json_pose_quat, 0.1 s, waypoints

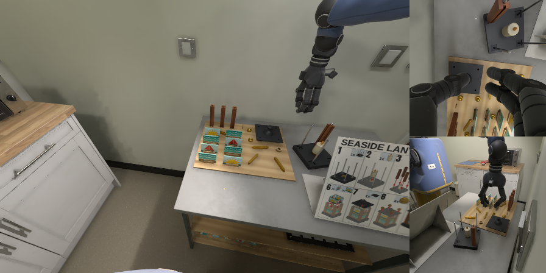R 866 -192 220, -5 -3 -100, -97 -22 5, 28, tips 0 -26 176, 15 25 178, -15 25 178. Base. Camera 136 22 611, 70 24 -68, 32 -95 0
{"arm": {"position": [0.866, -0.192, 0.220], "rotation": [0.026, 0.781, -0.624, -0.010], "gripper": 0.028, "thumb": [0.000, -0.026, 0.176], "index": [0.015, 0.025, 0.178], "middle": [-0.015, 0.025, 0.178]}, "base": [0.000, 0.000, 0.000]}

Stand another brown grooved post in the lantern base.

{"arm": {"position": [0.874, -0.075, 0.218], "rotation": [0.016, 0.805, -0.593, -0.009], "thumb": [0.000, -0.027, 0.176], "index": [0.015, 0.024, 0.178]}}
